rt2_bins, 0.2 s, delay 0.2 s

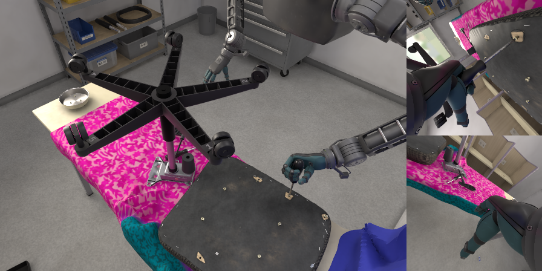R 162 -281 136, 0 0 -100, 100 0 0, 96, tips 15 -12 123, 21 106 124, 4 106 125, -13 107 122. L 394 361 229, 97 16 -20, -11 97 23, 22, tips -23 5 113, 20 -31 85, 5 -33 83, -9 -31 78. Base. Camera 940 666 1023, -41 -57 -71, -81 59 0

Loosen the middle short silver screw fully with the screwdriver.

0 128 128 128 128 128 128 0 128 128 128 128 128 128 128 128 128 128 128 128 128 128 128 128 128 127 197 128 128 128 128 128 128 128 128 128 128 128 128 128 128 128
